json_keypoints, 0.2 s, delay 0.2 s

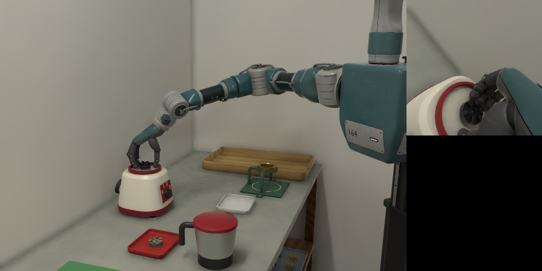R 532 -514 154, -2 -1 -100, 93 -37 -1, 49, tips 15 15 125, 21 79 125, 4 78 125, -13 79 122, -28 81 109. Base. Camera 795 840 579, -32 -92 -23, -95 33 0
{"arm": {"points": [534.3, -512.8, 274.2, 500.5, -501.3, 154.6, 564.1, -527.0, 153.9], "thumb": [15.2, 14.9, 124.6], "index": [21.4, 78.6, 125.2], "middle": [4.0, 78.5, 125.3], "ring": [-12.7, 78.9, 121.6], "little": [-28.0, 80.8, 109.2]}, "base": [0.0, 0.0, 0.000]}

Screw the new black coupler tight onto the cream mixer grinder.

{"arm": {"points": [534.4, -516.3, 275.0, 499.4, -509.6, 155.4, 567.1, -522.6, 154.7], "thumb": [15.4, 15.0, 124.7], "middle": [3.9, 78.1, 125.3], "ring": [-12.7, 78.5, 121.6], "little": [-27.9, 80.3, 109.0]}, "base": [-0.1, 0.0, 0.000]}
